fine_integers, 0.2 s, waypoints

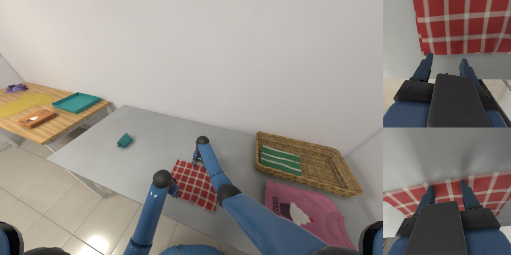R 584 -55 815, -13 5 -99, -35 -94 0, 60. L 400 108 869, 17 -5 -98, -52 -85 -4, 64. Base. Head 0 42. Camera 113 0 1601, 74 0 -67, 0 -100 0
58436,-5508,81542,-30624,5495,2064,5987,40033,10836,86894,30062,-8569,2759,6414,0,0,0,-15,7326

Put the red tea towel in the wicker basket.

58432,-5595,81206,-30646,5507,2109,5988,39324,7442,86204,30317,-7344,2254,6414,-2,-1,2,-8,7326
